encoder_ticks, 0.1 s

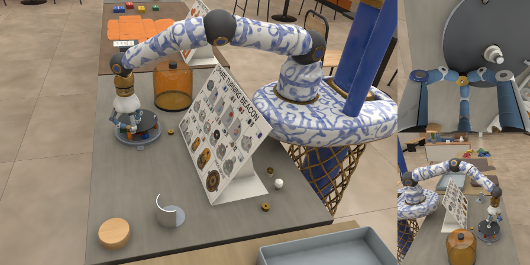R joints -12 70 -37 63 41 60 169, 654 -65 62, 0 0 -100, -96 28 1, 17, tips 0 -19 131, 13 7 132, -13 10 132. Torso joints 582. Base. Camera 635 848 722, -20 -77 -60, -97 23 4
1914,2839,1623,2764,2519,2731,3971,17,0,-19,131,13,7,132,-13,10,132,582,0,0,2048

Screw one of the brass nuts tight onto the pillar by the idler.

1915,2841,1623,2760,2517,2733,3972,3,0,-9,125,-2,2,121,1,-2,120,582,0,0,2048
